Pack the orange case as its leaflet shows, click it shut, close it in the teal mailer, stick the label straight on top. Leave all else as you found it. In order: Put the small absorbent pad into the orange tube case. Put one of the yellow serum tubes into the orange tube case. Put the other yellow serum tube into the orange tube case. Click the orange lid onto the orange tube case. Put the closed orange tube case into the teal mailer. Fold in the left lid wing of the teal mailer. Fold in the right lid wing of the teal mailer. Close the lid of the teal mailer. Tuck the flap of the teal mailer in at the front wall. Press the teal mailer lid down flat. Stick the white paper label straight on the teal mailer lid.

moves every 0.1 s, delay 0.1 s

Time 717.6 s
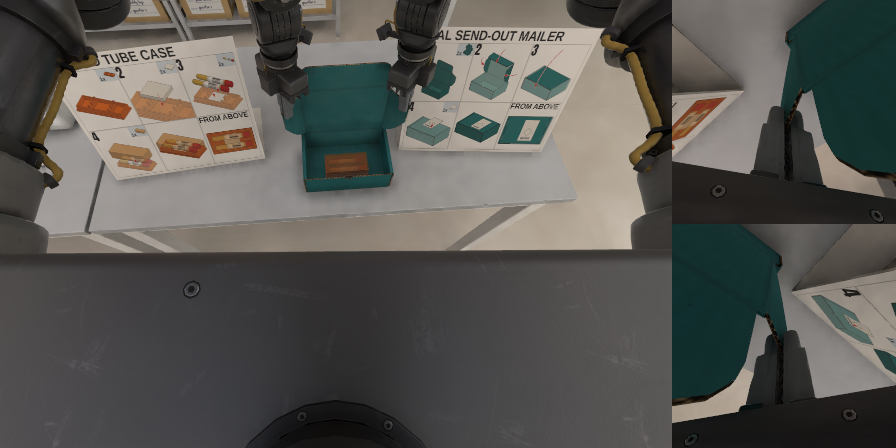C570 R542634373507600495562500578002e575541335 L473634368494600494572500431002e436540335

R493500494500521501500e499497500 L508500495500479500500e500505500
R493500495500521501500 L508500496500479499500e500501500
R492500494501521501500 L508500496501479499500e499496500
R492500494501521501500 L508500496501479499500
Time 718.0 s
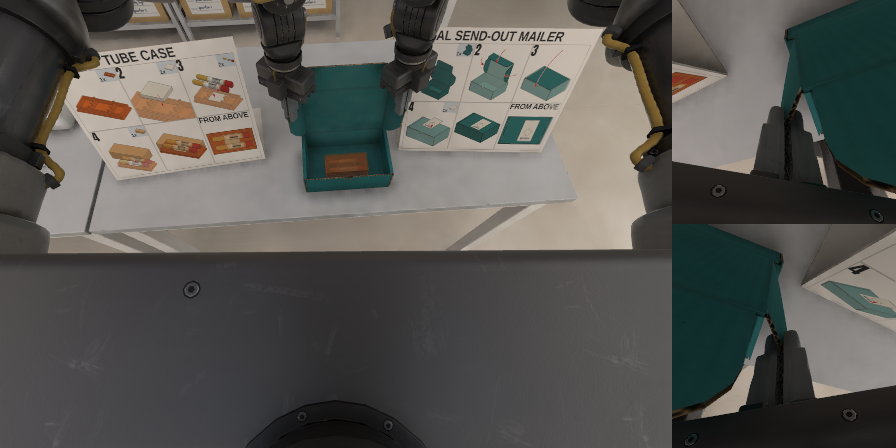C570 R540635371505600493581499558002e575540335 L476635366496600493589500454002e436541335

R492501494502521501500e505498500 L508501495502479500500
R492501494503521501500e504498499 L509502494503479499500
R492502493505520501500 L509502494505480499500
R492503492506519502500 L508503494506481499500e492503500
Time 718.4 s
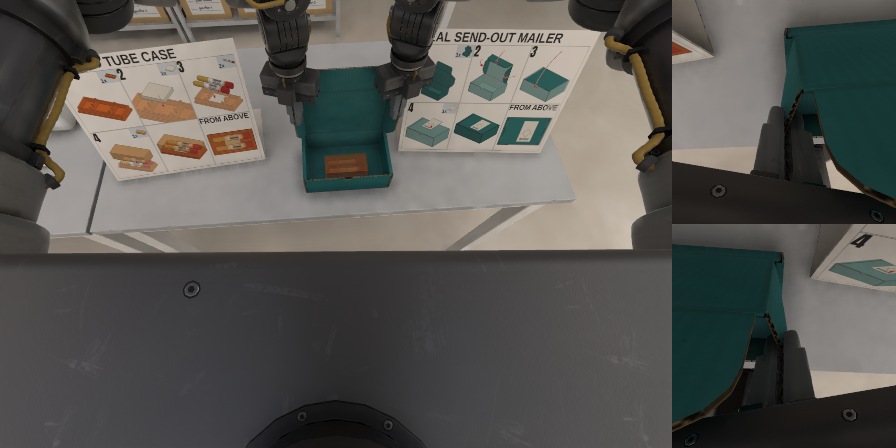C570 R537636369503600495594499533002e577541335 L479636365498600495598501481002e435542335

R493504491508518503500 L508504492509482499500e492496500
R494506489511516503500 L508506490512484499500
R496509486515512503500 L507509486516488499500
R498512484518507503500 L505512485518492499500
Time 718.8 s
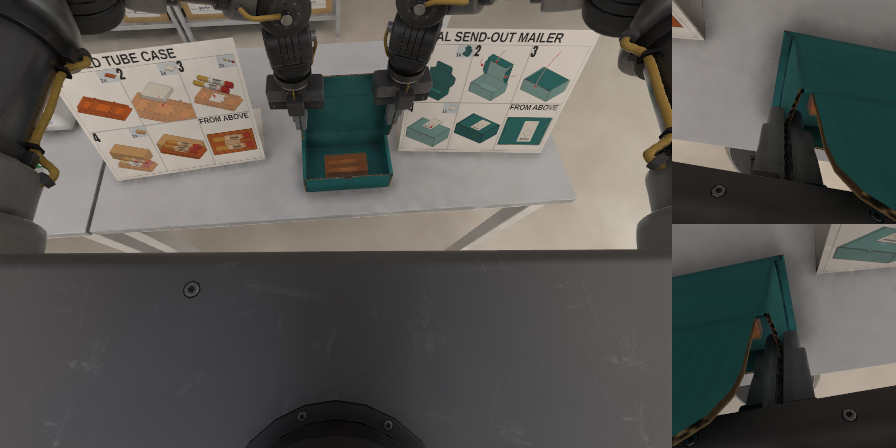C570 R534637365500600506600499509002e583543334 L481638362499600506600501505002e432543335

R499514484520503503500 L503513484520496500500
R500515485520501503500e515521496 L502514485521499501500
R501516486520500502500e508524497 L501516486521500501500
R501517487520500502500 L501517487520501501500
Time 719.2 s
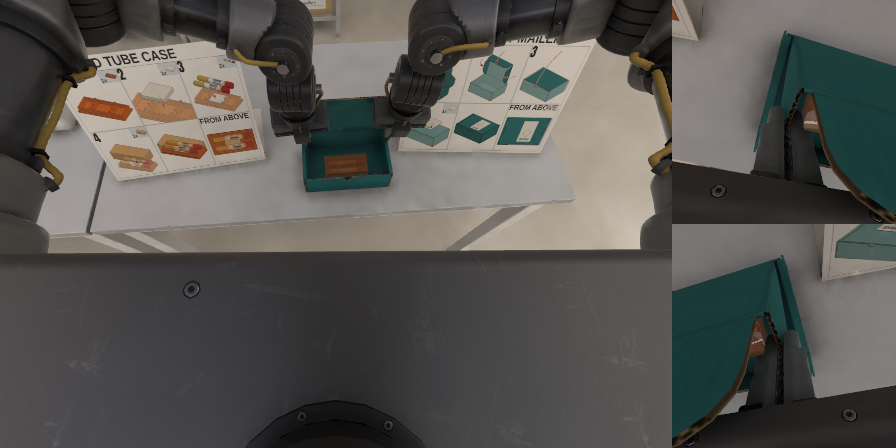C570 R534642360498595532600502502003e590549333 L483642356498595531599498512003e432546336

R501518489520500501500 L501518489520500502500e534518499
R501518490520500501500 L501518490520500502500e545517497
R500516491517500501500 L501516492517500501500e546513495
R500512493513499501500 L501512494513501501500e538513494
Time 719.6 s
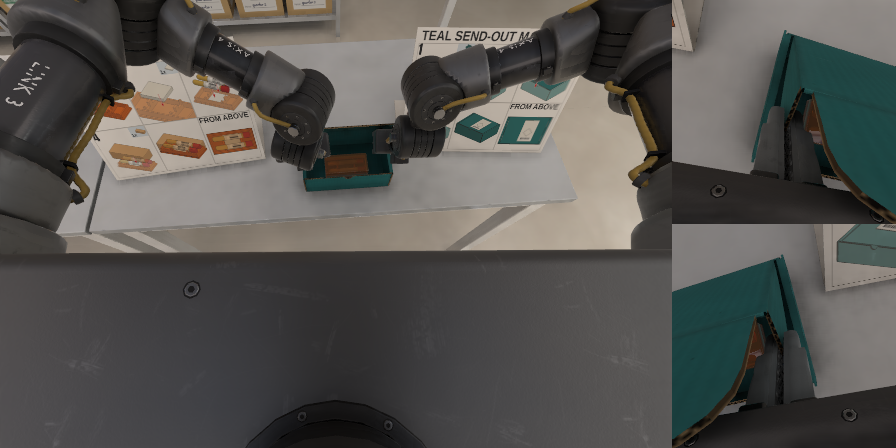C570 R534648356496583556600503502003e589558332 L483648352496583556599497512003e443553335

L500507497507501501500
R500503499
R499501500500500500500
hold
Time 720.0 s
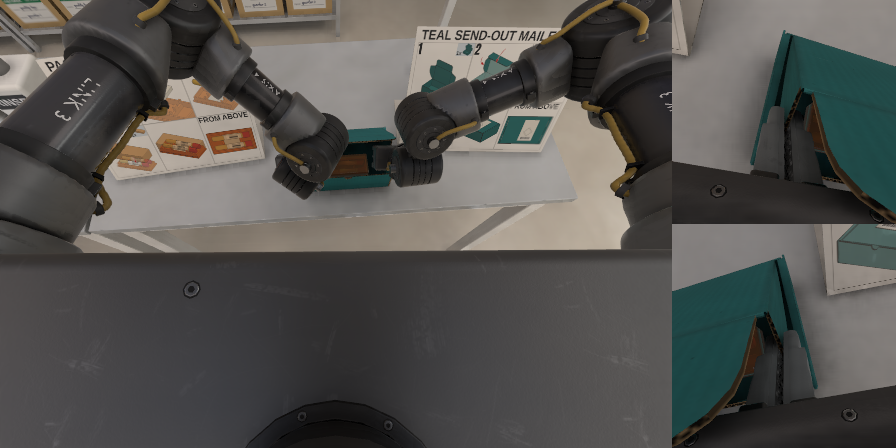C570 R534650354495575566600504504002e587564332 L483651350496575565599496511002e453556334

L500500500
L500500500500500500500
hold
hold
R500500500500500499518
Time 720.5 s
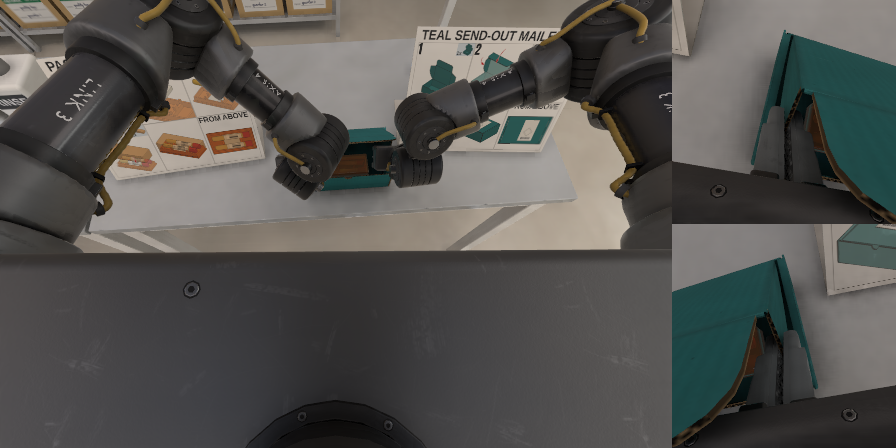C570 R534650354495575566600504503002e587564332 L483651350496575565599496511002e453556334

hold
hold
hold
hold
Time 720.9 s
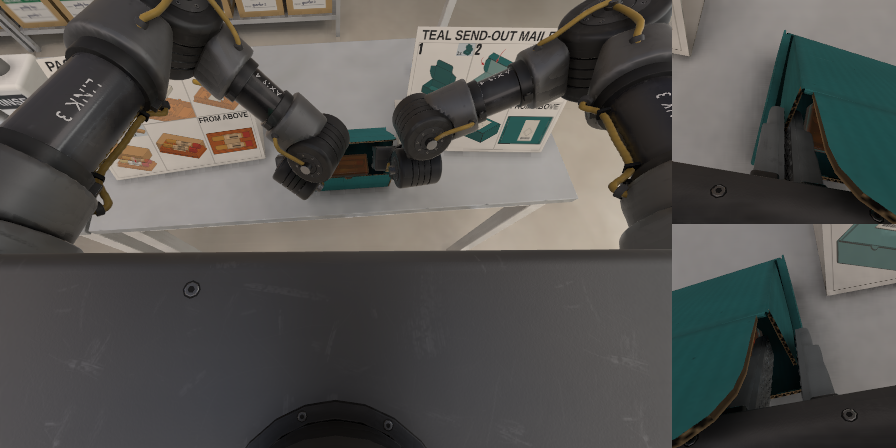C570 R534651354495575566600503503020e586564332 L483651350496575565599496510002e453556334

hold
R500500495497500500500
R501498486493500500500
R506496480487500500500
R514495479483502500500
R525493485481505501500
